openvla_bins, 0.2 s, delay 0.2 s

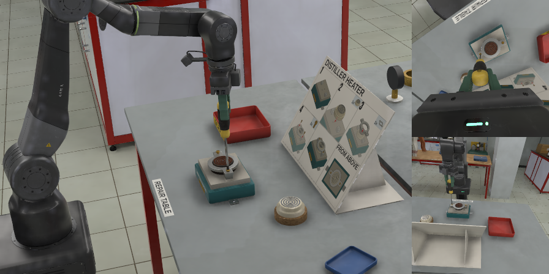R 50 -65 1768, 9 89 45, 15 -46 87, 31. Base. Camera 1007, -7 -89 -46

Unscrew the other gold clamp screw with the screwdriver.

127 128 129 121 50 88 0 128 128 128
